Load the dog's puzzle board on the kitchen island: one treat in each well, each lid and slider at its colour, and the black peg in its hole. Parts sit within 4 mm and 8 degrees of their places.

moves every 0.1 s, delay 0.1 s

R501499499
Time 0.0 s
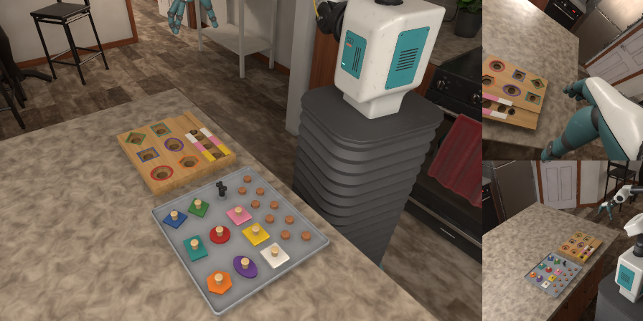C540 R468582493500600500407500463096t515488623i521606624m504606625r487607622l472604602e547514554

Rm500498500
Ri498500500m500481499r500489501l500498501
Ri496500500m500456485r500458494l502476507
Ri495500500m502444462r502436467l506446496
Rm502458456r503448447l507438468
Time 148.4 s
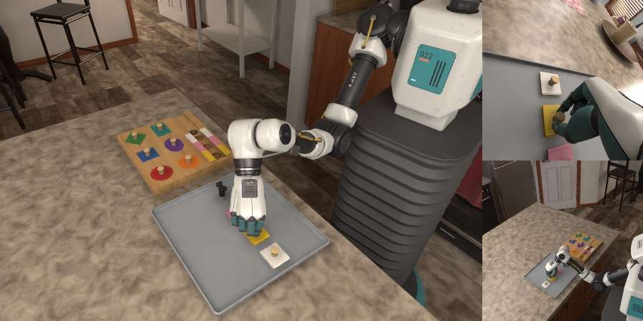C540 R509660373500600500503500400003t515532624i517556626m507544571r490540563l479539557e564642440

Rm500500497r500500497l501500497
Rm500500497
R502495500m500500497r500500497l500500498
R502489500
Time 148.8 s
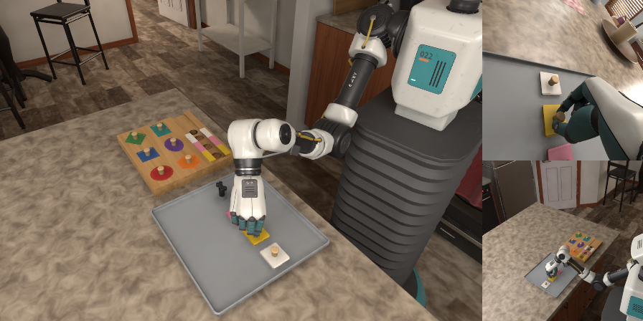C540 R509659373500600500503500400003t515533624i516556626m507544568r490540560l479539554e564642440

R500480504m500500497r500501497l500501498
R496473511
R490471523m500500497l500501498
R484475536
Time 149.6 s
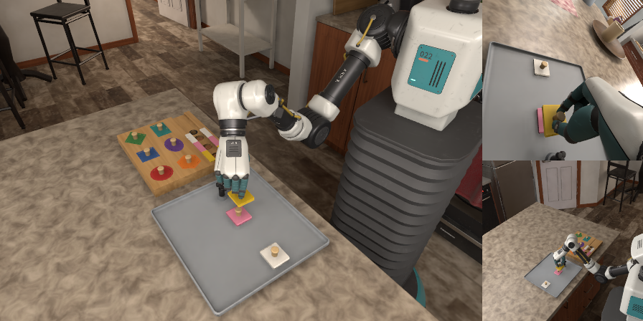C540 R497646398500600500503500400003t515533624i516556626m507545563r490542557l478541551e548642457

R477497551
R477498551
R477498551
R477499551
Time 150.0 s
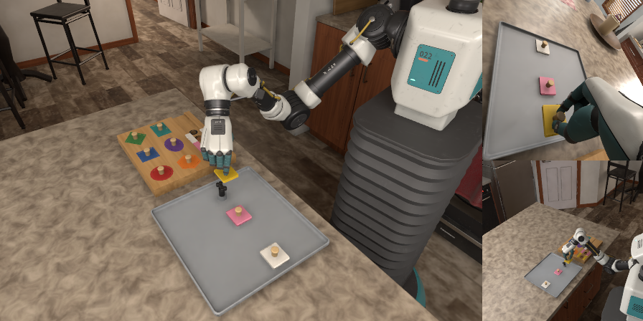C540 R488645416500600500503500400003t515533624i516556626m507545563r490543556l478541551e537640481

R477498551
R477498551499500499500
R477498551
R477498551
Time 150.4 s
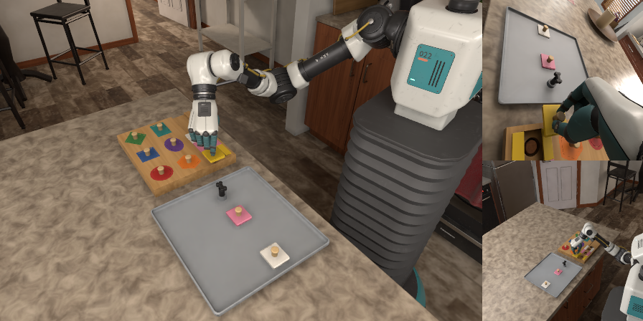C540 R478645436501600499503499400003t515533624i516556626m507545563r490543556l478541551e531630505

R477498550
R477498550
R477499551
R477501552
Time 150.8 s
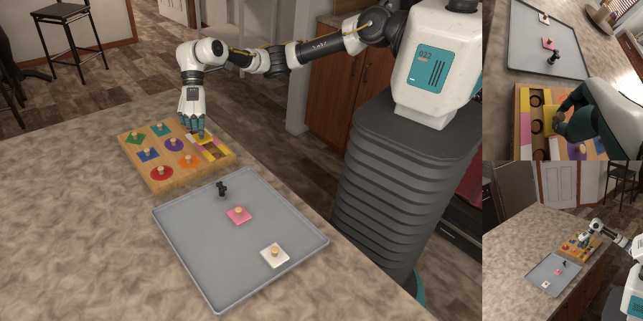C540 R468645456501600499503499400003t515533624i516556626m507545563r490543556l478541551e530617521

R478502549
R480503544
R484505536
R488507526
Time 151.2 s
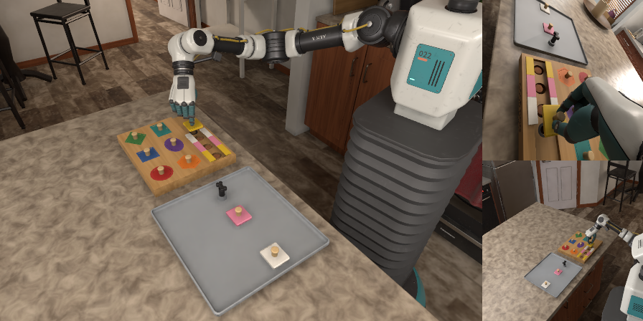C540 R459648475501600498503498400003t515533624i516556626m507545563r490543556l478541551e529610526

R494508515
R498507506
R501504502
R502501500
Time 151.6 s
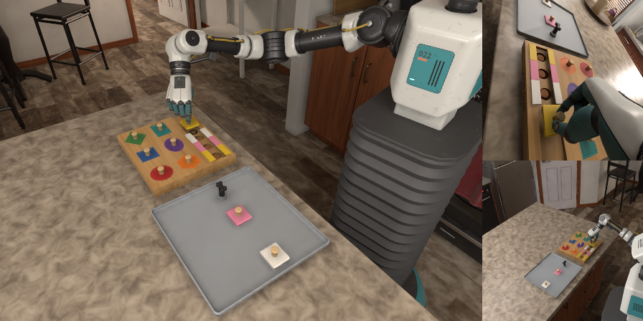C540 R458651477501600499503499400003t515533624i516556626m507545563r490543556l478541551e529611525

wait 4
R502498499
hold
hold
R502499499
hold
hold
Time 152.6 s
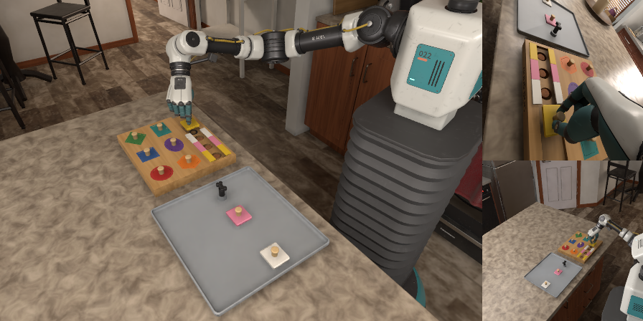C540 R458651477501600499503499400003t515533624i516556626m507545563r490543556l478541551e529611525

R501501500499500500500
R502504500499499500500
R502505500
R502505500
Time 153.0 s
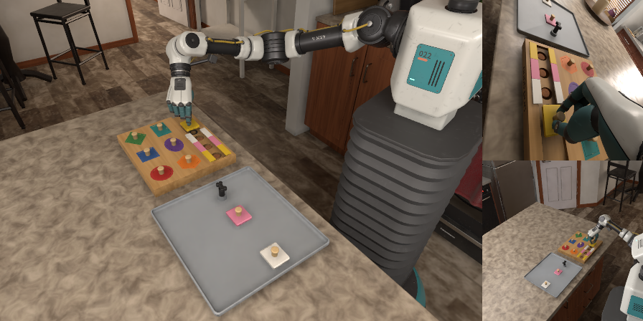C540 R458652477501600498504498400003t515533624i516556626m507545563r490543556l478541551e529612525

R502505500
R502505500
R502503500
R501501500
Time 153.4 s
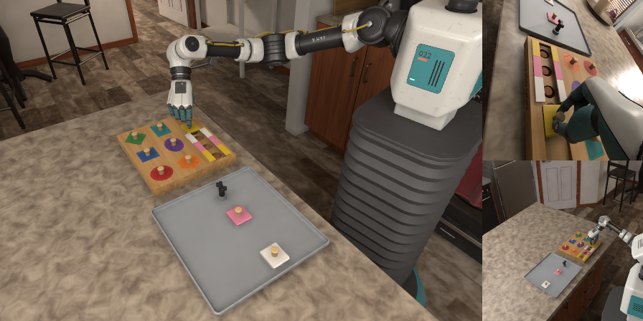C540 R458655477501600498504498400003t515533624i516556626m507545563r490543556l478541551e530613524

hold
hold
hold
R502497500t501506499i501494498
Rt500499500i500499500
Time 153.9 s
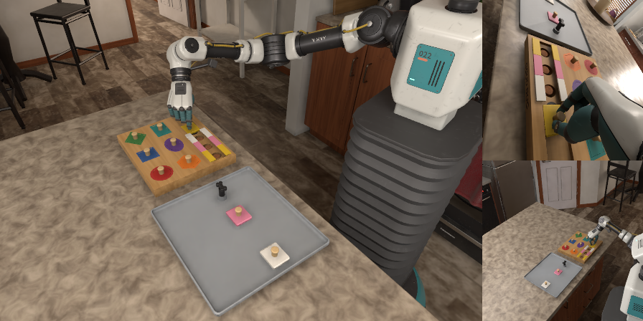C540 R458655477501600498504498400003t515533624i516557626m507545563r490543556l478541551e529613524

R502496500t500498500i500502500
R501496499t500496500i500504500
R500495498501500501500t500491499i499512499m500500502r500499502l500499502
R498495497502500501500t500491500m500497504r500500504l501497503
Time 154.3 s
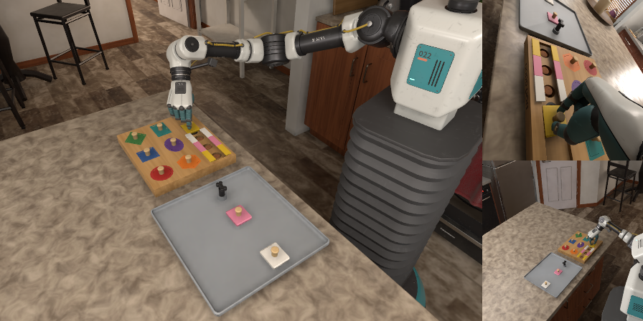C540 R457654477501600498504498400011t515528624i516561626m507545563r490543556l478541551e529613524

R497495496t500496500i499508500m500500505r500499505l500498505
R497496494501500501500t500501500i499502500m499500506r500497505l500499503
R503498490m499500506r500497504l500500502
R510498485m500500503r500498503l501500502
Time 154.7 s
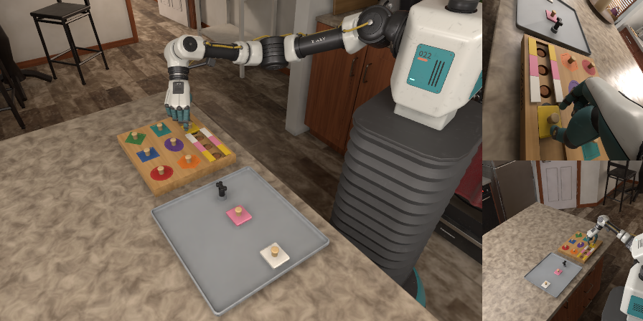C540 R456654475500600500504500400017t515524624i515569625m506544570r490540562l478539556e528614521

R518498477m500500502r500500502
R522498471m500500502r500500502
R525498466m500500502l500500502
R525498464m500500502r500500502
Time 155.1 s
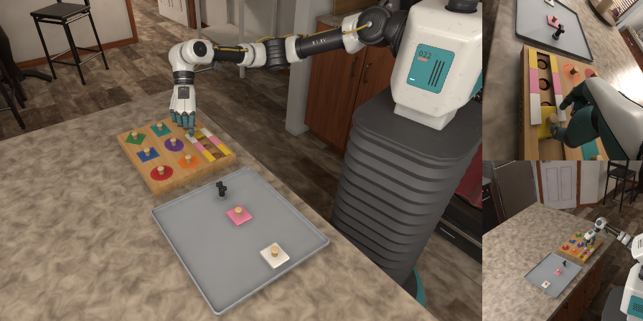C540 R463654465500600500504500400017t515525624i515569625m506543572r490540565l479539558e531617523

R525498464m500500502
R525498464l500500501
R525499465
R524499467
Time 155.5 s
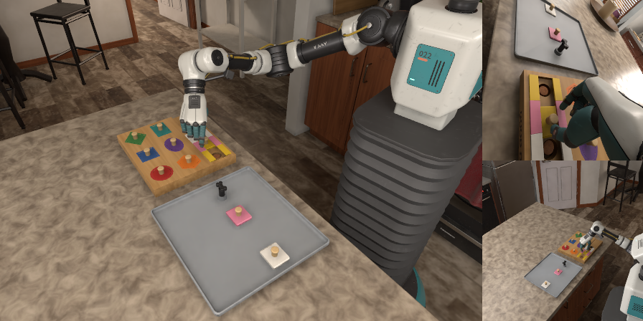C540 R473653451500600500504500400016t515525624i515569625m506543574r490540566l478539559e533623520

R520499472
R515498479
R510498486
R507498492
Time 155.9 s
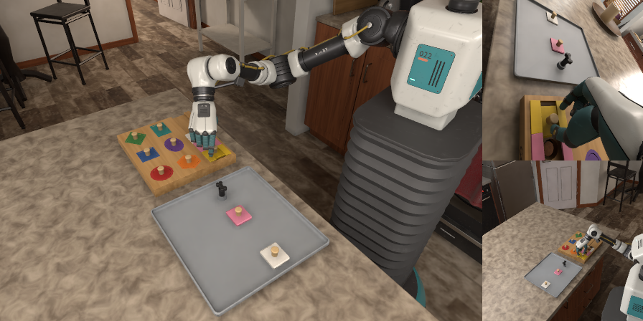C540 R479654442500600500504500400016t515525624i515569625m506543574r490540566l478539559e534629514

R504498496
hold
hold
hold
R501492500t500492500i500507500
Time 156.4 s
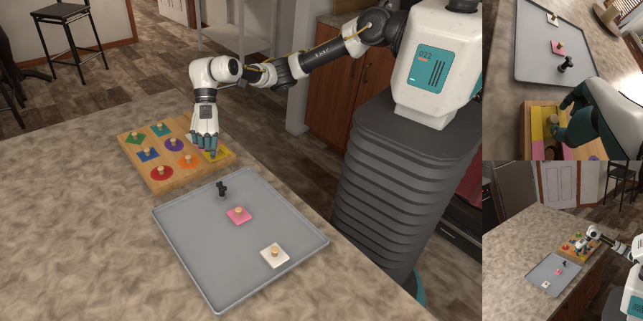C540 R480653441500600500504500400017t515524624i515569625m506543574r490540566l478539559e534629514

R501486499t500490500
R505483488t500492500
R510487474t500498500
R516491458
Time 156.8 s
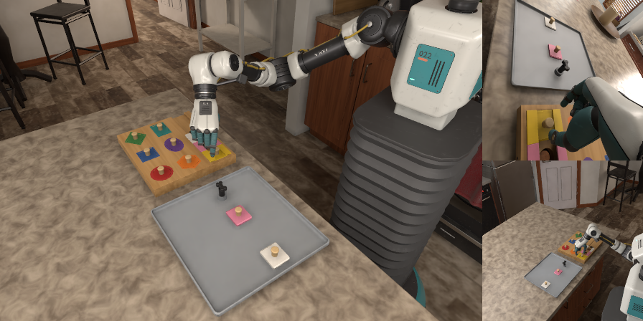C540 R481649437500600500504500400029t515516624i515576625m506543574r490540566l478539559e533631509

R519494450
R520496446
R520497446
R520498446
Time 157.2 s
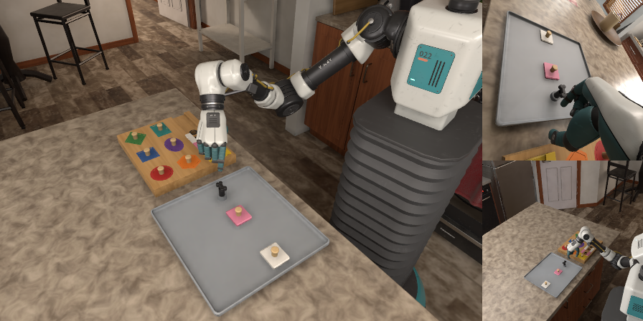C540 R488648417500600500504500400028t515517624i515576625m506543574r490540566l478539559e538640483

R520499447
R520501449
R519502452
R516504460
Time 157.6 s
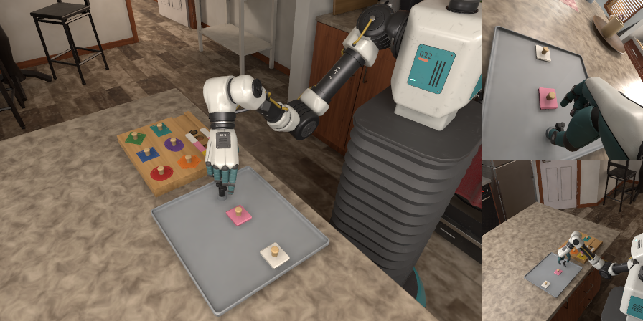C540 R497649394500600500504500400028t515517624i515576625m506543574r490540566l478539559e547642459

R512506470
R507508483
R504509492
hold
